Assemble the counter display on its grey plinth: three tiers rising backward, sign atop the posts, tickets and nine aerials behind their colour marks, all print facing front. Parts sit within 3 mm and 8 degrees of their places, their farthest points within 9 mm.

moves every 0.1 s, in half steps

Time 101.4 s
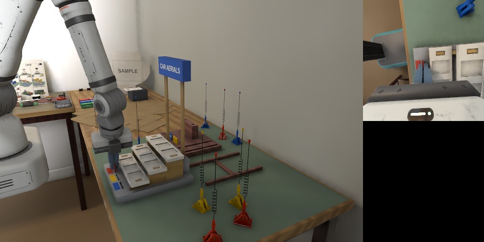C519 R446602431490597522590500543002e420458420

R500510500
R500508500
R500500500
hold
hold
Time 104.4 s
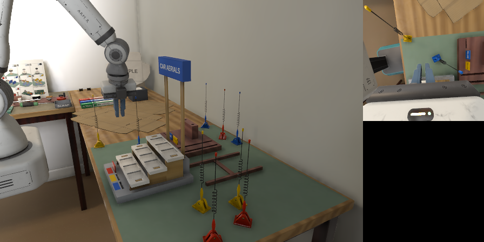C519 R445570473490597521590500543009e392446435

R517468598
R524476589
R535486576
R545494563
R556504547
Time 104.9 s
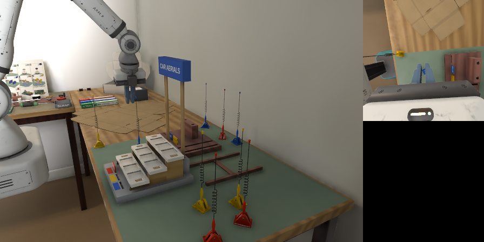C519 R451565494490597522590500543009e397449443

R564514531
R574526513
R584536499
R591548491
R595558486
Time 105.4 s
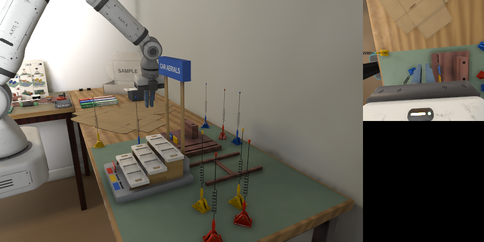C519 R470572497490597522590500543009e412458449

R588568486
R578574487
R556574488
R536568493
R518552495
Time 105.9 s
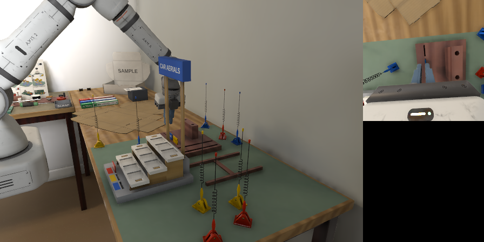C519 R487590494490597522590500543009e430472452

R509536499
R503518499
R500506500
hold
hold
hold
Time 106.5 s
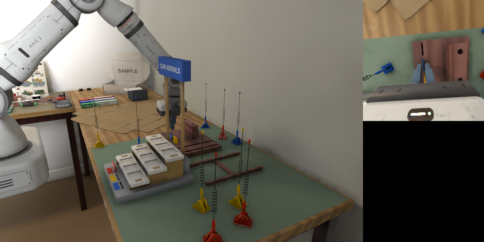C519 R489595494490597522590499543009e432474453

R500508500500500500504
R498518499
R500528500
R500532500
R500528500
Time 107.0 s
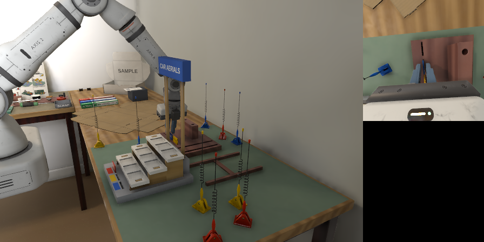C519 R489599494490597522590500543013e434477454

R500522500
R498512499
hold
R500500500
hold
hold
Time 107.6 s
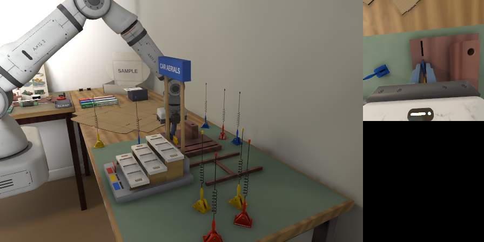C519 R489603494490597522590499543013e436479455

R500498500500500500487
hold
hold
hold
hold
hold
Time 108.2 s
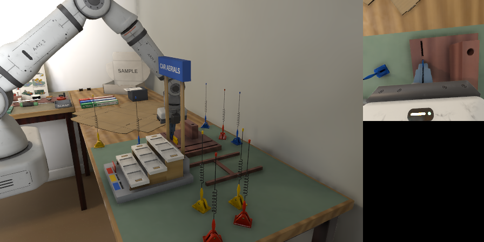C519 R489602494490597522590500543002e436479455

R500484500
R497462501
R487432500
R473414500
R455404503
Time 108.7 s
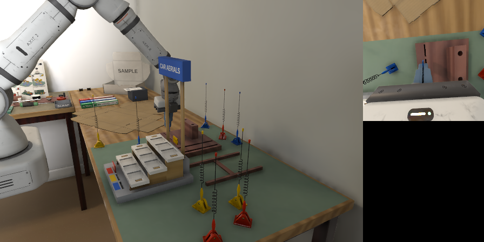C519 R485589494490597522590499543002e430471453

R438404503
R425410504
R417418503
R413426502
R412434499
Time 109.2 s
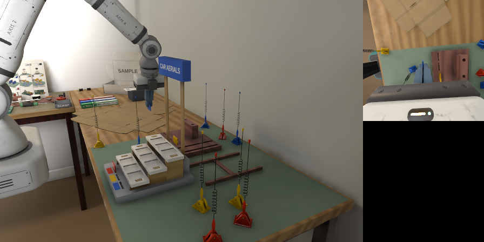C519 R468569495491597522590499543002e409455447

R420446489
R429458478
R443472461
R454482448
R465494432
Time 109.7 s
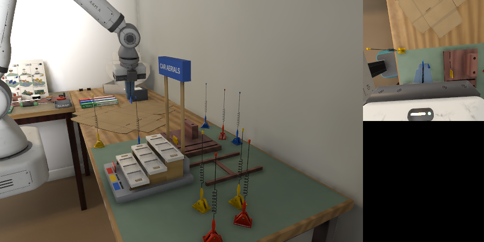C519 R450560486490597522590499543002e392447439

R473506420
R484518405
R493528395
R501536391
R507540391
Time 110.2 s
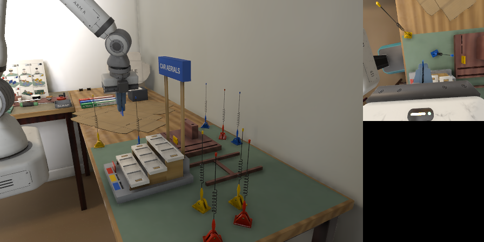C519 R448566462490597523590499543002e388445430

R514544391
R517546392
R517548392
R517550392
R517552394
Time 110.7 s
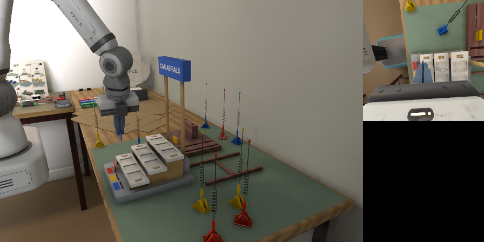C519 R451577435490597523590500543002e398448424

R519556395
R519560399
R518562405
R515562421
R511558438
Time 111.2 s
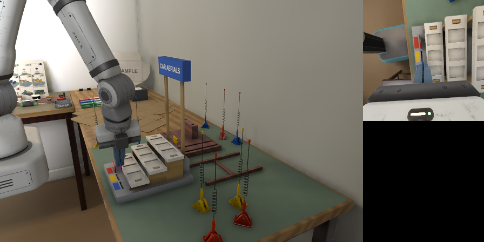C519 R455592413490597523590500543002e413455412

R508548461
R504536480
R502520492
hold
hold
hold
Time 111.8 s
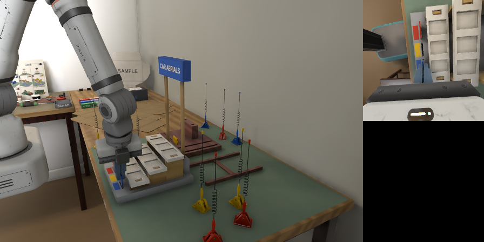C519 R456598409490597522590500543002e420460408

hold
R500504500
R500508500
R500510500
R502510501
R500510500
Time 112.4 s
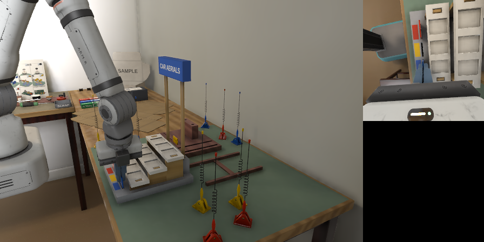C519 R456600409490597522590500543002e421461407

R500512500
R500512500
R499512502
R500510500
R500508500
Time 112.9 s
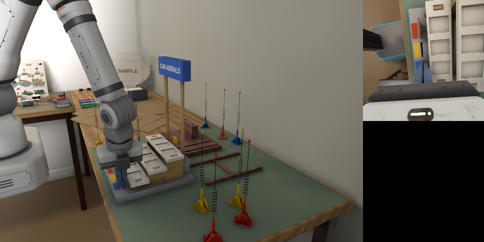C519 R456603409490597522590500543002e423462407

R500500500
hold
hold
hold
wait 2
R500500500500500500510
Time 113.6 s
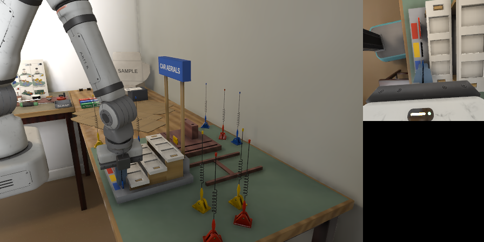C519 R456603409490597522590500543002e423462407

R500500500500500500508
hold
hold
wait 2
R500482500
R500466500
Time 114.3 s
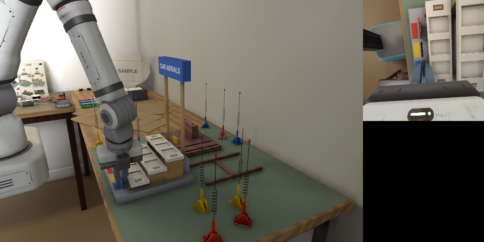C519 R456602409490597522590500543009e422462407

R499454504
R500454513
R502454539
R505456564496500499500
R505458590494500498500
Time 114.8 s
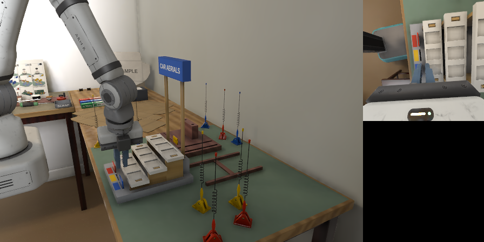C519 R456590416490597521590500543009e413455413

R507458603493500496500
R507458609493500496500
R507458609491500495500
R509460610491500495500
R513462611493500496500
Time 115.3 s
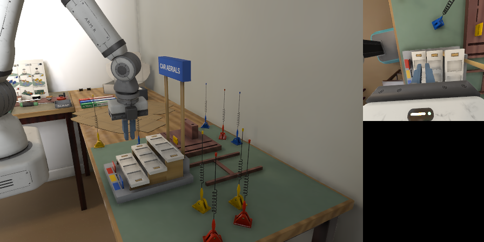C519 R458580442494599513590500543009e404450428

R520464609493500496500
R529466608492500498500
R539470601492500498500
R547476590493500496500
R559482573493500496500
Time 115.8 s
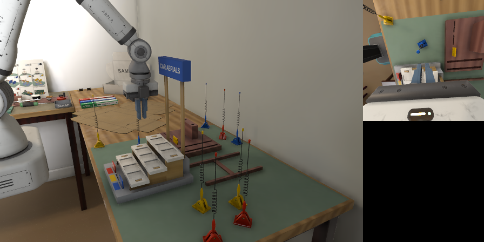C519 R466572468497600506590500543009e404451439

R567488559493500496500
R576496543495500496500
R580506534495500496500
R574522524
R567540521496500499500
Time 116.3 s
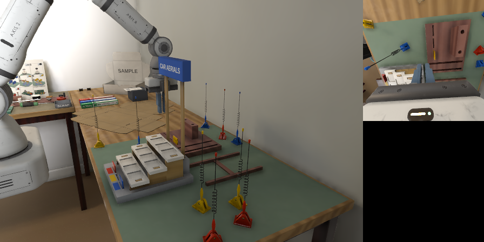C519 R484572479500600501590500543009e416459447

R553560517
R542574513
R527580508501500498500
R515578505
R506560502
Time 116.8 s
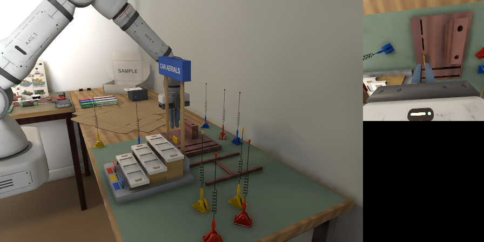C519 R494590482500600499590500543009e429471453

R502540501
R500518500
hold
R500500500
hold
hold
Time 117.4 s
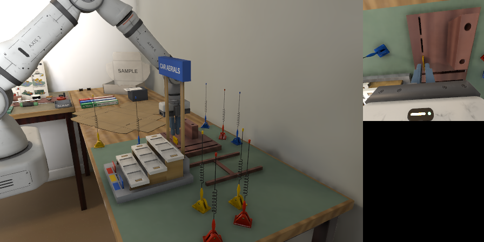C519 R494595482501600500590500543009e432474454

R501508498500500500504
R501516498
R501526498
R498530499
R498526499
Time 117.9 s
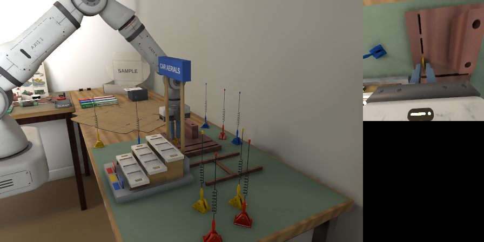C519 R494601482500600500590500543013e434476455

R500520500
R500510500
hold
hold
hold
R500500500500500500487
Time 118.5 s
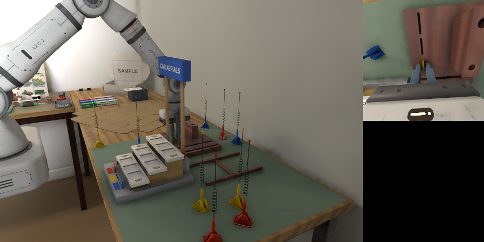C519 R494602482500600500590500543013e435478455

hold
hold
hold
hold
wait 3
R500482500
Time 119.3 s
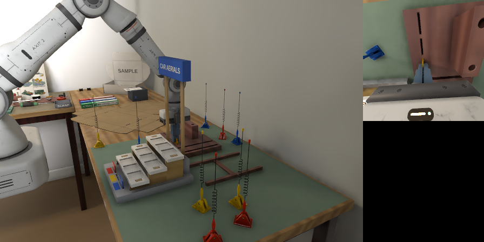C519 R494602482500600500590500543002e435478455

R498462499
R494434498
R491416495
R486408491
R476414488
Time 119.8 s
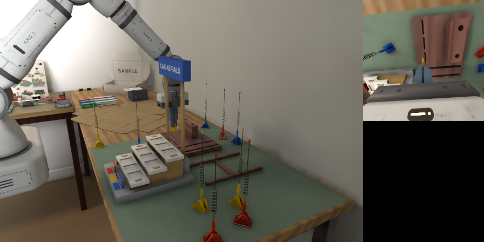C519 R492584481501600500590499543002e427469452

R466426483
R456438480
R444458472
R435476467
R424496461
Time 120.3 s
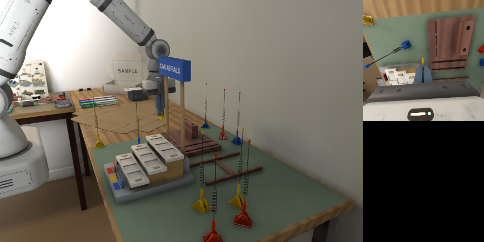C519 R479573474501600500590499543002e414457445

R420508456
R418516447
R424520436
R432522424
R441522414
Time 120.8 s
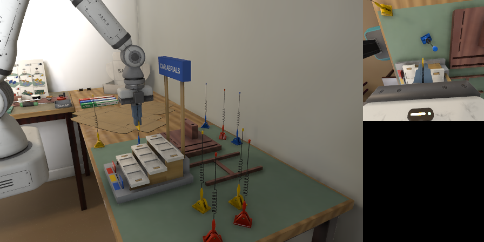C519 R460578459501600500590499543002e403450438

R454522406
R466524397
R474526391
R481530389
R487536397
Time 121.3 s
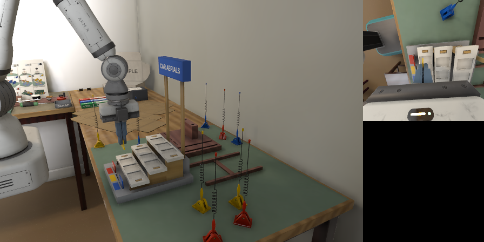C519 R453584433500600500590499543002e400449428

R489544408
R493552431
R493556449
R498550472
R498536487
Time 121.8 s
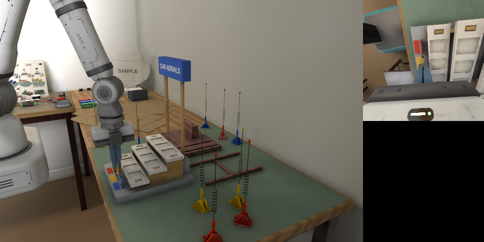C519 R451597419500600500590500543002e411453421

R499518497
R500506500
hold
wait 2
R500502500
R500504500
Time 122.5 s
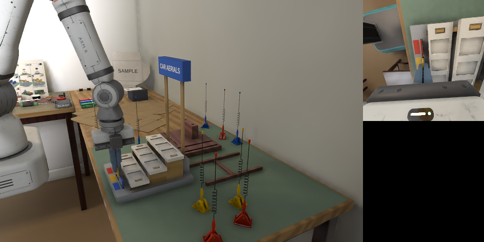C519 R451598419500600500590500543002e414455421

R500508500
R500510500
R500512500
R500512500
R500510500
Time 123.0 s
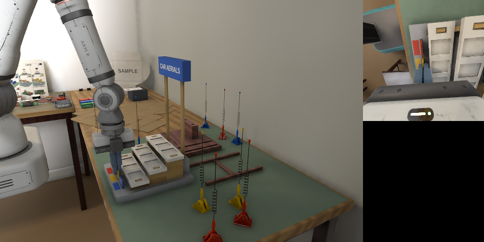C519 R451601419500600500590500543002e416456421

R500510500
R500510500
R500512500
R500510500
R500500500
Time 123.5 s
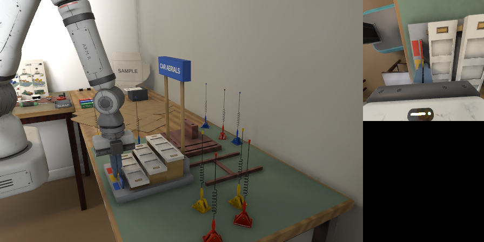C519 R451603419500600500590500543002e418457421

hold
hold
hold
hold
hold
R500500500500500500510
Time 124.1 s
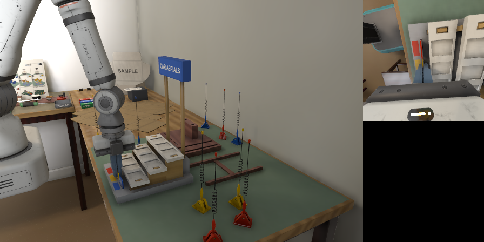C519 R451603419500600500590500543002e418457421

R500500500500500500508
hold
hold
hold
hold
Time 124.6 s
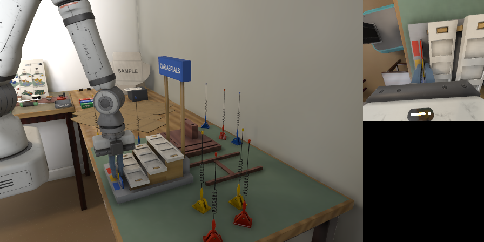C519 R451603419500600500590500543009e418457421

hold
hold
hold
hold
hold
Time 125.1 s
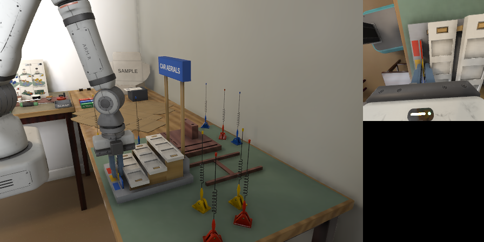C519 R451603419500600500590500543009e418457421

hold
hold
hold
hold
hold
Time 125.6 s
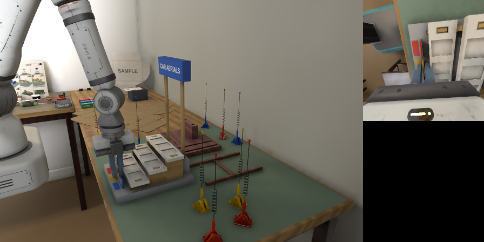C519 R451603419500600500590500543009e418457421

hold
hold
R500496500
R500484500
R500466500
R501442498
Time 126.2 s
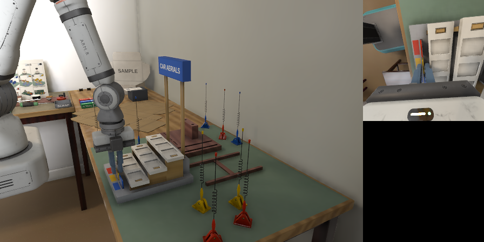C519 R451598419500600500590500543009e415455421

R503422497
R510408495
R518406491
R525410487
R531416482
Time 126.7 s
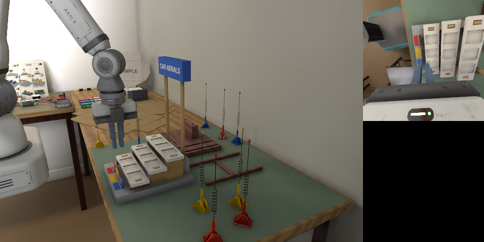C519 R455576417500600500590500543009e396447421

R543420478500502500500
R553422473
R560430469
R565440466
R575448461499502502500
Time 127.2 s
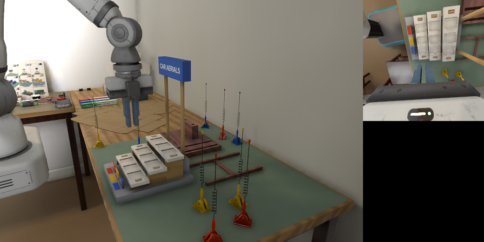C519 R469558410500600499591500542009e393446420

R584454455
R591462451
R595468451
R600474448501502498500
R601480446
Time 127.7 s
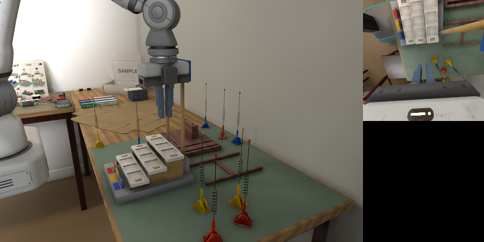C519 R492550397500600500591500541009e407452415

R602486444
R603488447498502499500
R605490447
R604492445
R602498444
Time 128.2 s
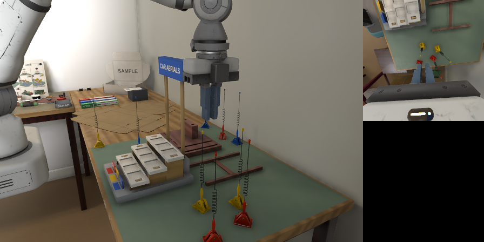C519 R518547383499600499592501539009e428466407

R599504447
R587514456501502498500
R570522464
R545526477
R523524488
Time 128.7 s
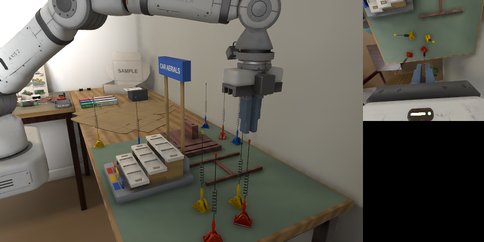C519 R535552374500600500592501538009e446487400

R508516496
hold
hold
hold
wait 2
R499506502500500500508
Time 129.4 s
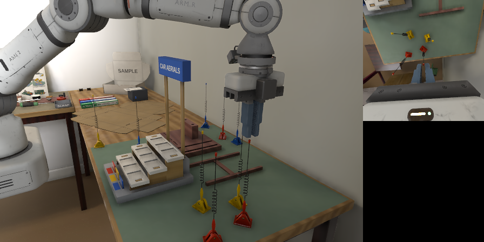C519 R536553374500600499592500538009e446488400

R499514502
R500522500
R500526500
R500524500
R500518500
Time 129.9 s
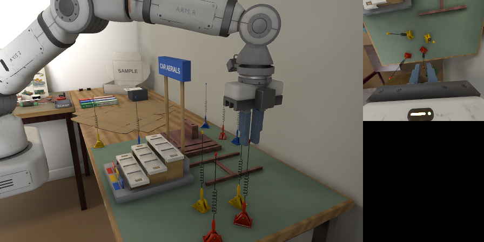C519 R536558374500600499592500538017e447489400

hold
R500504500
hold
hold
R500500500500500500483
hold
